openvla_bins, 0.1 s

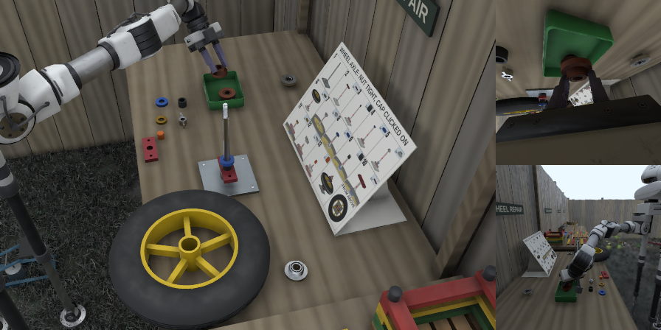R -89 -305 1607, 44 87 23, 72 -49 48, 34. Base. Camera 1823, 1 -70 -71

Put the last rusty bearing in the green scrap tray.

128 133 133 128 128 128 0 128 128 128
